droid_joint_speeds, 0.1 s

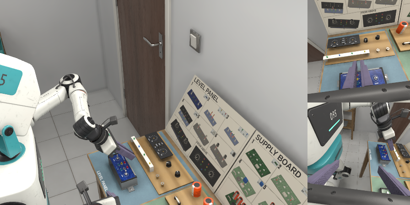R joints 32 49 6 139 -60 95 -18, 264 -127 179, -4 79 -61, 100 5 0, 128. L joints 95 36 -87 130 -122 97 96, 470 122 88, 62 6 -79, 9 -100 0, 11. Torso joints 253. Camera 242 -866 1056, 26 77 -58, 94 -33 -2

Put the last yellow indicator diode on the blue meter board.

[0.00, 0.00, 0.00, 0.01, 0.00, 0.00, 0.01, 0.00, -0.09, -0.25, -0.05, -0.74, -0.15, -0.30, -0.39, 0.91, 0.000]
